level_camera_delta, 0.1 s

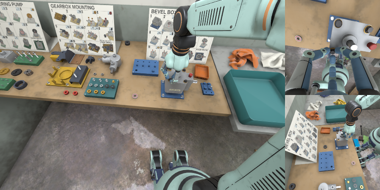R 136 413 356, 0 100 0, 90 0 -43, 16, tips 0 -16 147, 14 8 147, -14 8 146. Camera 560, 0 85 53, 100 0 0

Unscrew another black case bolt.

R500502500500535500501i500500500m500500500
